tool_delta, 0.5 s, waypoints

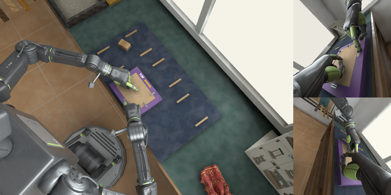R -90 1005 239, -3 99 14, -21 -14 97, 0, tips 33 78 94, 32 108 122, 5 40 64, -10 37 59, -22 38 55. L -111 1019 397, 33 94 -5, -89 33 31, 0, tips 33 -78 94, 29 -110 121, 5 -40 64, -10 -38 58, -22 -38 54. Base. Camera 1042, -1 95 31, 100 1 0

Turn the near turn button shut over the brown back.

R465517502500506457500t501501500i498503500m500500500r500500500l500500501 L501506508496500501500t500500500i499516505m500500500r500500500l500500501 B500500500
